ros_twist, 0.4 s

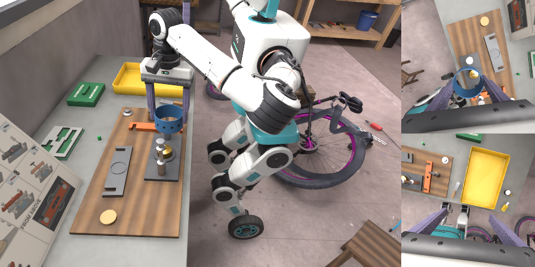R 336 -150 322, 0 0 -100, 0 -100 0, 128. L 390 328 216, -1 0 -100, 98 -20 -1, 83. Base. Camera 364 910 656, -9 -75 -65, -100 6 7

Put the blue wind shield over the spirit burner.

right_twist: {linear: {x: 0.000, y: 0.000, z: 0.000}, angular: {x: 0.00, y: 0.00, z: 0.00}}
right_gripper: {position: 0.128}
left_twist: {linear: {x: 0.037, y: -0.062, z: -0.214}, angular: {x: 0.00, y: 0.00, z: 0.00}}
left_gripper: {position: 0.073}
cmd_vel: {linear: {x: 0.000, y: 0.000}, angular: {z: 0.000}}
